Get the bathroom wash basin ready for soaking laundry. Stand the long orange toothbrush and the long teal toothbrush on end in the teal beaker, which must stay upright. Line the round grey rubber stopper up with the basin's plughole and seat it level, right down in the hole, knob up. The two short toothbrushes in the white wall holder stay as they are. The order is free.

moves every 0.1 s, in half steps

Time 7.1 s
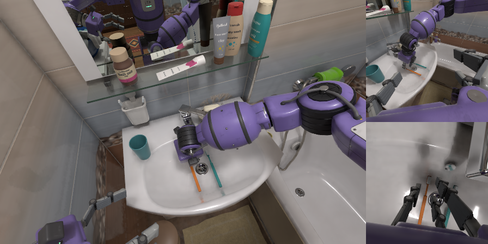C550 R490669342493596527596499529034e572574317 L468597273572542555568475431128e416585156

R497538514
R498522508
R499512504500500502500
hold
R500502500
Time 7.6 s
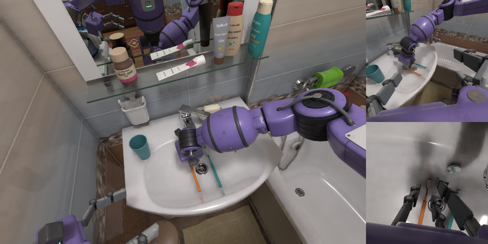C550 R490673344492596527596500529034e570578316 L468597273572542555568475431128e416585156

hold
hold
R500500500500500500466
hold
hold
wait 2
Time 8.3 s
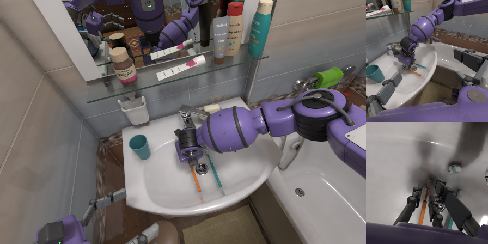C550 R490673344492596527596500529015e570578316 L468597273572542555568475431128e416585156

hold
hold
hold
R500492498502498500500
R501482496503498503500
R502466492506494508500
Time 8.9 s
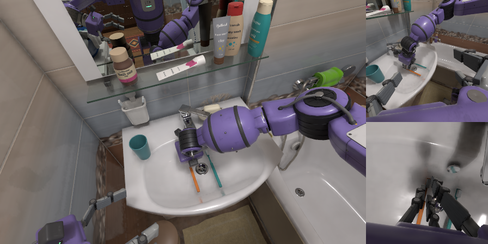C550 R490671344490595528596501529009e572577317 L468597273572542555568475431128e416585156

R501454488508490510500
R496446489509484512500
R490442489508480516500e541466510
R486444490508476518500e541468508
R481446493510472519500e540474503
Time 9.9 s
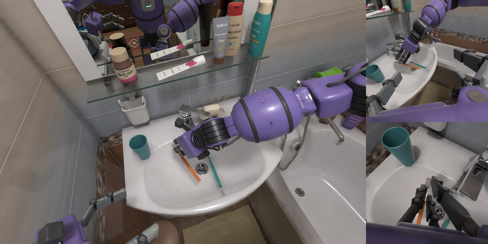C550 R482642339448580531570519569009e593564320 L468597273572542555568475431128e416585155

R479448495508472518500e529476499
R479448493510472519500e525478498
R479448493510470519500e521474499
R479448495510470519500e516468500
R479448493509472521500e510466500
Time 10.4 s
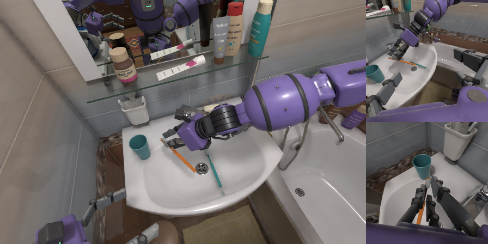C550 R476627337428566520544522587009e599556319 L468597273572542555568475431128e416585156

R478444497509474521500e506464499
R476446496511476521500e499468498
R471448501513484524500e504498499
R466448504514490526500e513540499
R462452505514494528500e517584496
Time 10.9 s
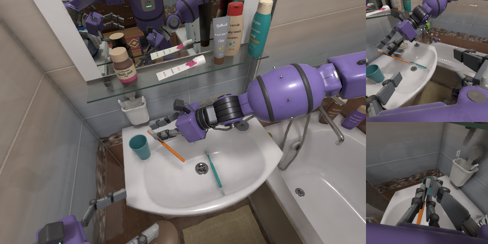C550 R468613337412547512522518596009e601554319 L468598273572542555568475431128e416585156

R458444511517498533500e514606491
R460450513517502533500e505616487
R460450511517502533500e494616482
R458448511517502533500
R458452513517502533500
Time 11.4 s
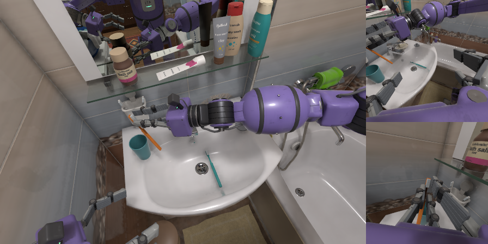C550 R457597339403517516517508598009e600580316 L468597273572542555568475431128e416585156

R452464511515500530500
R444478509514496528500
R443494507513494522500
R445506506511492515500e440504500
R458508502506494510500e452488503
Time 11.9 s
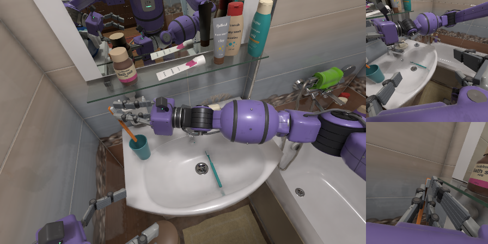C550 R442592342401492511511498599009e585592313 L468597273572542555568475431128e416585156

R475504502503496505500e471490501
Re487498501
hold
R500500500
hold
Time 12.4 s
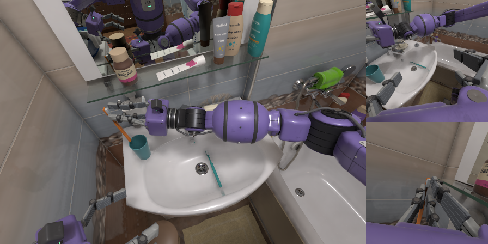C550 R439593342401490509509497600009e581591313 L468597273572542555568475431128e416585156

hold
hold
R506502499502500499500
R510506500
R512520501501502494500
R511536498502502490500
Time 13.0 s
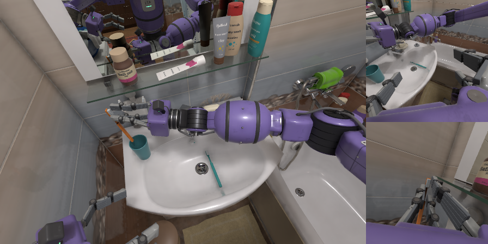C550 R441595342401493510510496599009e583591313 L468597273572542555568475431128e416585156

R505552497501500486500
R498562500501500486500e493488504
R494562501501500486500
R494560499501500486500
R496554499501502488500
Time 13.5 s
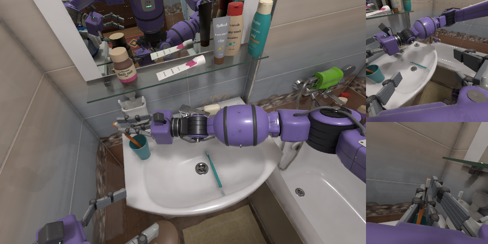C550 R441611342401505510509493599009e581589314 L468597273572542555568475431128e416585156

R496546501502502490500
R498536500502500492500
R498524500
R498516500499500498500
R498512500500500498529
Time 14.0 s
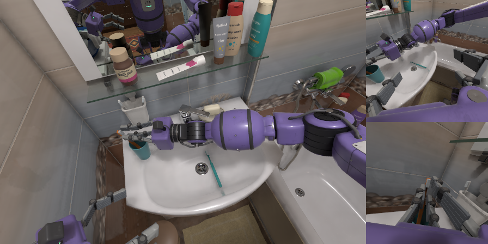C550 R440620342401510510510492599009e579591313 L468597273572542555568475431128e416585156

R500504500500500498500
hold
hold
hold
hold
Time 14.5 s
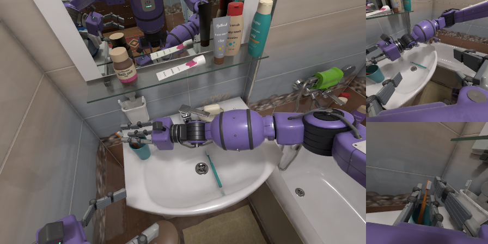C550 R440621342401511510509491599034e579590313 L468597273572542555568475431128e416585156

hold
hold
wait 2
R506498499
R515494499
R531488497500502500500
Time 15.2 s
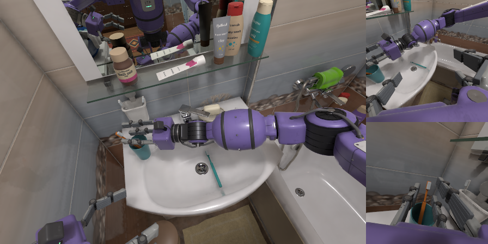C550 R441620341401511510510491599038e581590313 L468597273572542555568475431128e416585156

R548484495498502500500
R567484493497504497500
R576484491495506495496
R574494491492508492500
R564502490488512491500
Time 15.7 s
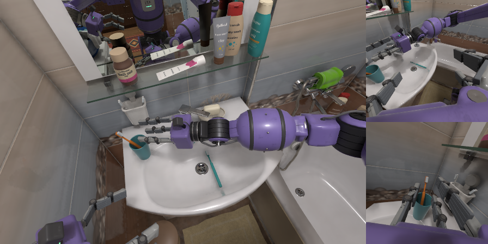C550 R459616340403516516515495599038e601593311 L468597273572542555568475431128e416585155

R554512490484518488500e551546467
R547520491481522483500e537550464
R545522492479522483500e527548465
R543524492479522483500e520542468
R543526492479524483500e514534475
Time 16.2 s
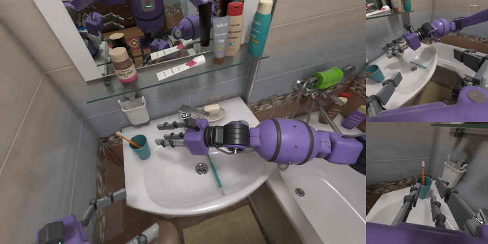C550 R473621337411535529534508594034e611605302 L468597273572542555568475431128e416585156

R543524492479524483500
R543526492480524481500
R543524492480524481500
R545528492480524481500
R545528494479524483500
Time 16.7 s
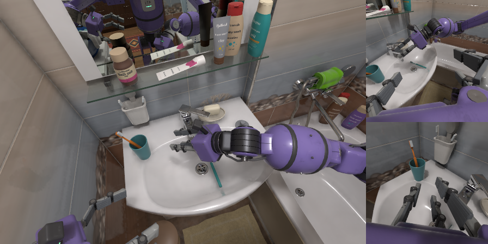C550 R486628335427556539556517581034e613610298 L468597273572542555568475431128e416585156

R541532499479524483500
R538538503480524481500
R537540507480524481500
R537542511480524481500e488492509
R538542513480524481500
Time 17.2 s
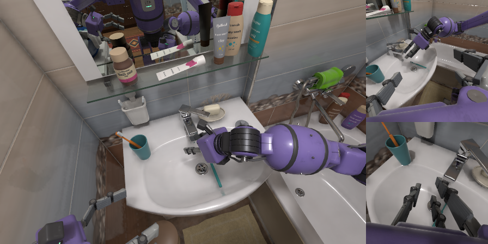C550 R498638336447574541576519562034e612610299 L468597273572542555568475431128e416585156

R538542513480522481500
R538544511478522480500
R538544511480524481500
R538542513480524481500
R538542511480522481500
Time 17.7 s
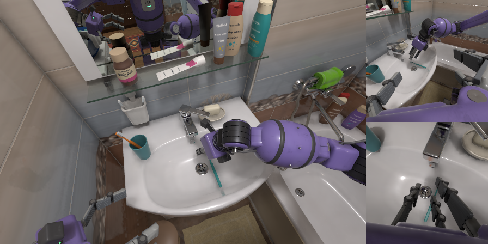C550 R508650340471589534591514540034e608609300 L468597273572542555568475431128e416585156

R535536510481520483500
R531532507485518486500
R521522507490514489500
R512512503495508495500
R504506501
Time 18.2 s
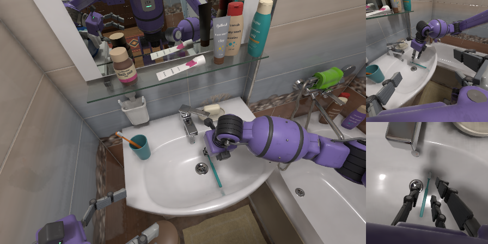C550 R515658342486596526597508525034e604610301 L468597273572542555568475431128e416585156

R502502500499500498500
hold
hold
hold
R499510504
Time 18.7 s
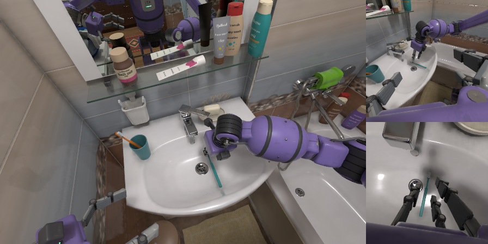C550 R516658342487596525597507525034e604609301 L468597273572542555568475431128e416585156

R498522508
R497540512
R494552515
R494552515
R495546513
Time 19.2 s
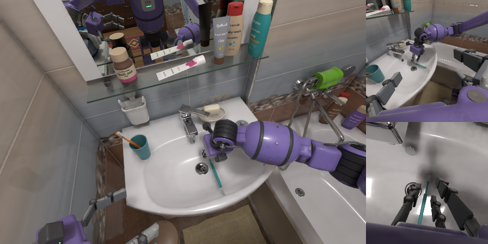C550 R514669345487596525597507525034e602612300 L468597273572542555568475431128e416585156

R496536509
R499526506
R499514504
R500508502
R500504502
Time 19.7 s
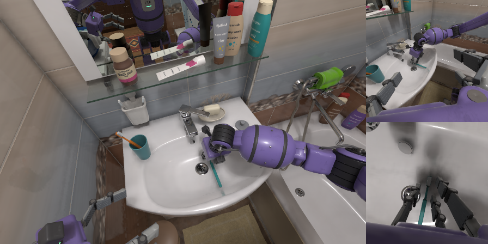C550 R514675347487596525597507525034e600614299 L468597273572542555568475431128e416585156

hold
hold
hold
R500500500500500500466
hold
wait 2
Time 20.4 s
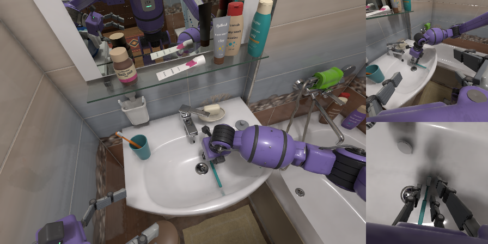C550 R514676347487596525597507525022e600614299 L468597273572542555568475431128e416585156

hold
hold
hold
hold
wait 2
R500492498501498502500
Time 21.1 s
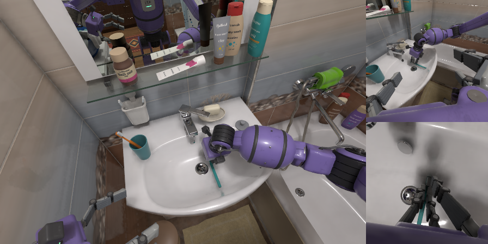C550 R514676347486596525597507525010e600614299 L468597273572542555568475431128e416585156

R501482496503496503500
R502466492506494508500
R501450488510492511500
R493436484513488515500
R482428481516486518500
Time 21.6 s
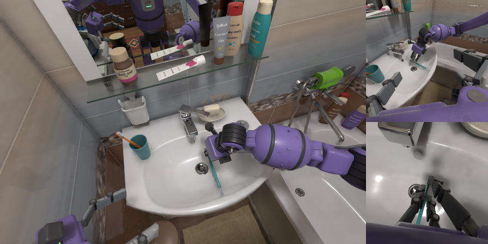C550 R513662343474591533593514534010e608613298 L468597273572542555568475431128e416585156

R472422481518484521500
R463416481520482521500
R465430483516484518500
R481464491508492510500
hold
